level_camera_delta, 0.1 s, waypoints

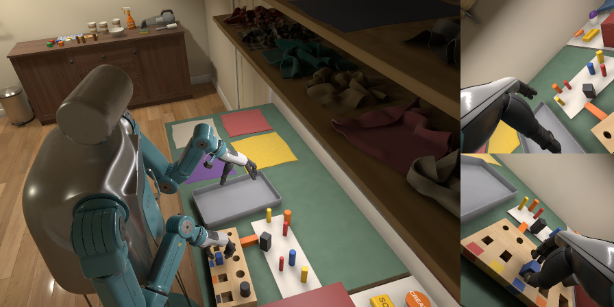R -96 954 690, 0 100 0, 98 0 21, 32, tips 16 23 125, 22 71 125, 4 70 125. L -19 790 888, 0 100 0, -98 0 -20, 96, tips 15 12 123, 21 -106 124, 4 -106 125. Base. Camera 1033, -4 60 80, 100 6 0

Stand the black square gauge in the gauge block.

R500482500500500500499t500499500i500500500m500500500
